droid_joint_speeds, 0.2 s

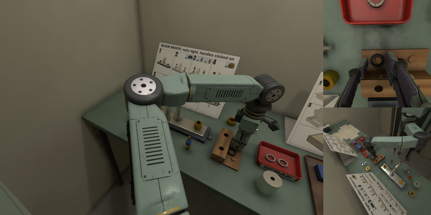R joints -51 105 90 104 75 86 38, 717 -23 33, 0 0 -100, -100 2 0, 39. Torso joints 583. Base. Head 31 40. Camera 229 44 523, 66 40 -64, 52 -86 0

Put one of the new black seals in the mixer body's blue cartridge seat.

[0.01, -0.02, 0.03, 0.00, 0.03, -0.02, 0.00, 0.68, 0.000, 0.000, 0.000, 0.00, 0.00, 0.00]
